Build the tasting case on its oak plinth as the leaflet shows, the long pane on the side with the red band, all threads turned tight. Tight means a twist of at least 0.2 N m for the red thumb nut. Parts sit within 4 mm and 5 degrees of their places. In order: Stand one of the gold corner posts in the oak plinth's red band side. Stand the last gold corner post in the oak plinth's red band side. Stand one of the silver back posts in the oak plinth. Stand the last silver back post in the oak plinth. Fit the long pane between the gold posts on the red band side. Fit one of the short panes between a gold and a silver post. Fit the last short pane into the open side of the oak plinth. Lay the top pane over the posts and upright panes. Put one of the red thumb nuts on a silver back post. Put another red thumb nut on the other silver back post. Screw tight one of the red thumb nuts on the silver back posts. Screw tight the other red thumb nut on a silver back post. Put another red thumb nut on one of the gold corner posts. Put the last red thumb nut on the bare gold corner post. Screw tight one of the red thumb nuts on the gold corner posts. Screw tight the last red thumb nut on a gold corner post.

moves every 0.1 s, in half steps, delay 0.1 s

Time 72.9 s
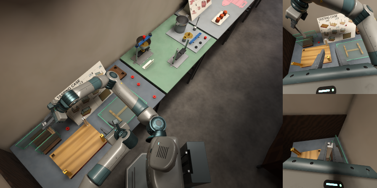C561 R378779348434564461449500586020e469776431 L468772350449571549570500571045e454739249

R477590404500470500500
R478590402500470500500
R481586409500472500500
R484578417498474501500
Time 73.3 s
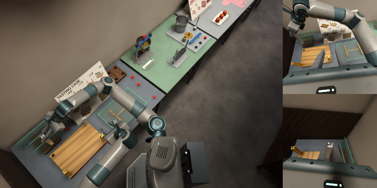C561 R373794333442565451435500576020e463784425 L467772350449571549570500571045e454739249

R488570436498480501500
R492564454498486501500
R498556471501492502500
R501548485
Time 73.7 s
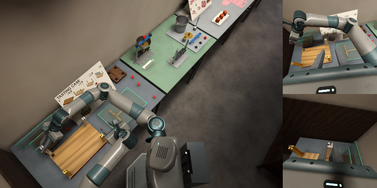C561 R370807321449564443426500567020e458792419 L468772350449571549570500571045e454738249

R502532493e499516498
R503518497e500504500
hold
hold
